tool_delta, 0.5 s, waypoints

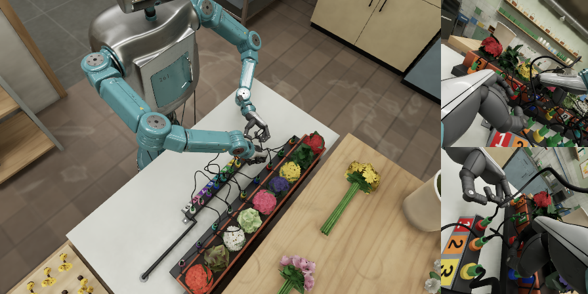R 199 1016 509, 4 99 -14, 95 0 33, 0, tips 18 38 107, 19 50 108, 6 45 63. L 196 1003 604, -28 23 -93, -96 0 29, 17, tips 17 -25 106, 17 -70 107, 6 -44 74. Base. Camera 1945, 5 87 50, 100 -5 0

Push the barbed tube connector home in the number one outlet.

R511521514500500498500t502518488i504483487m500500500 L511521412501501499499t500500500i500500500m500500500 B500500500
